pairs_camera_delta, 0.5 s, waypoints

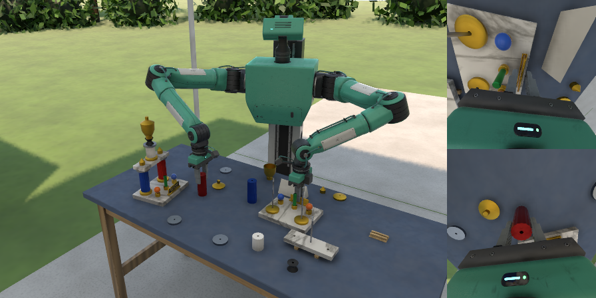R -93 127 1632, 3 91 41, -56 36 -75, 38. L 303 193 1531, 3 91 41, 61 -34 72, 18. Base. Camera 869, -3 -91 -42

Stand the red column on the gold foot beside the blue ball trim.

R: position x=+26 y=-50 z=-41 rotation rx=-0.1 ry=+0.3 rz=+0.0 grip=-10 | L: position x=+13 y=-70 z=-25 rotation rx=+0.3 ry=-1.6 rz=-0.8 | base forward=+0 left=+0 turn_left=+0.0
